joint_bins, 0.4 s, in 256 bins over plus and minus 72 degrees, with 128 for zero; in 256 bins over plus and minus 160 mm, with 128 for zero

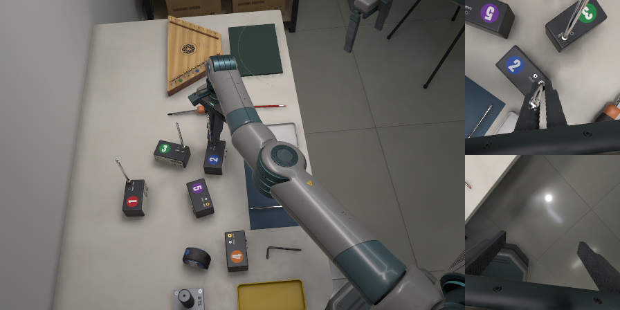R joints 98 39 -83 70 -88 103 -148, 721 -335 212, 0 0 -100, 0 -100 0, 128. L joints 92 3 -105 27 92 -92 -59, 818 189 71, -3 23 -97, 99 13 0, 10. Torso joints 629. Camera 228 550 1126, 41 -30 -86, -64 -77 -4

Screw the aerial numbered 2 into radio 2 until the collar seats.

128 128 129 128 127 128 128 255 132 143 125 163 125 140 104 0 128
